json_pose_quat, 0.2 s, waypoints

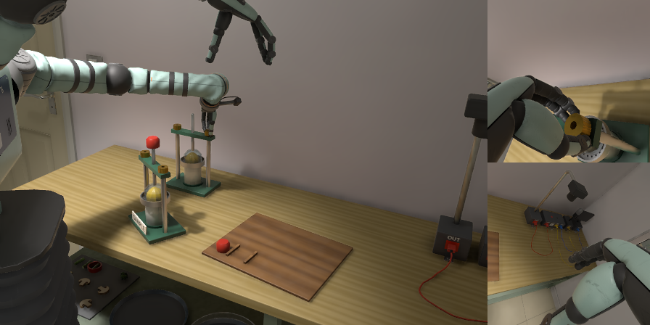R 509 -109 587, 0 0 -100, 100 0 0, 81, tips 13 -10 103, 18 89 104, 3 90 105. L 535 553 225, 0 1 -100, 18 -98 -1, 24, tips 13 -20 104, 20 -57 105, 5 -57 105. Base. Camera 368 -883 723, 18 90 -39, 98 -18 4
{"right": {"position": [0.509, -0.109, 0.587], "rotation": [0.001, 0.707, 0.707, 0.000], "gripper": 0.081, "thumb": [0.013, -0.010, 0.103], "index": [0.018, 0.089, 0.104], "middle": [0.003, 0.090, 0.105]}, "left": {"position": [0.535, 0.553, 0.225], "rotation": [0.003, -0.996, -0.090, -0.002], "gripper": 0.024, "thumb": [0.013, -0.020, 0.104], "index": [0.020, -0.057, 0.105], "middle": [0.005, -0.057, 0.105]}, "base": [0.000, 0.000, 0.000]}

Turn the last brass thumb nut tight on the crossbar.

{"right": {"position": [0.508, -0.108, 0.588], "rotation": [-0.001, 0.707, 0.707, 0.000]}, "left": {"position": [0.535, 0.553, 0.224], "rotation": [0.002, -0.958, 0.287, -0.001], "gripper": 0.007, "thumb": [0.014, -0.032, 0.101], "index": [0.020, -0.054, 0.104], "middle": [0.005, -0.055, 0.104]}}
